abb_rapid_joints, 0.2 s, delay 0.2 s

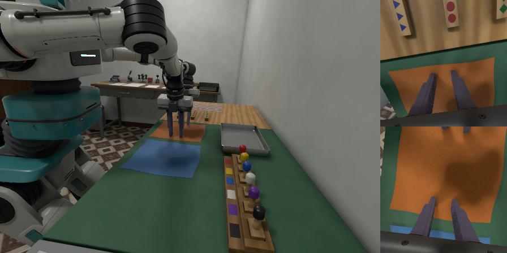R joints 99 1 -111 87 -80 59 5, 426 96 795, 4 18 -98, 97 -22 0, 32. L joints 89 56 -98 97 98 -75 -63, 464 256 796, -4 -19 -98, 97 -22 0, 32. Torso joints 283. Base. Camera 425 -647 1094, 7 94 -34, 100 -6 5
T_ROB_R: MoveAbsJ [99.3,1.2,-111.4,87.0,-79.8,58.8,5.4], vmax, fine, tool0;
T_ROB_R: g_MoveTo 32.3;
T_ROB_L: MoveAbsJ [88.6,55.7,-98.4,97.3,97.9,-75.4,-63.2], vmax, fine, tool0;
T_ROB_L: g_MoveTo 31.7;
Set_torso [283.0];
Set_base [0.0,0.0,0.0];

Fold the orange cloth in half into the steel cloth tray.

T_ROB_R: MoveAbsJ [99.1,1.1,-111.5,86.8,-79.8,58.7,5.2], vmax, fine, tool0;
T_ROB_R: g_MoveTo 4.8;
T_ROB_L: MoveAbsJ [88.4,55.8,-98.4,97.3,97.8,-75.3,-63.0], vmax, fine, tool0;
T_ROB_L: g_MoveTo 0.8;
Set_base [-0.1,0.0,0.0];
